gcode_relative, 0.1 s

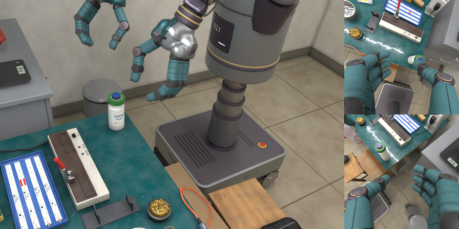R 686 -96 248, 36 44 -82, 77 -64 -1, 76, tips 0 -54 232, 37 51 234, 0 51 234, -37 51 234. L 654 259 258, 48 -3 -88, 32 -93 20, 75, tips 0 53 232, 37 -50 235, 0 -50 235, -37 -51 235. Camera 1103 1086 907, -43 -64 -63, -87 49 9

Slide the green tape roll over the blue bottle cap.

T1 G91 G1 X-0.1 Y0.6 Z0.0
T2 G91 G1 X0.0 Y0.1 Z0.0 A0.0 B0.0 C0.0 S75.0
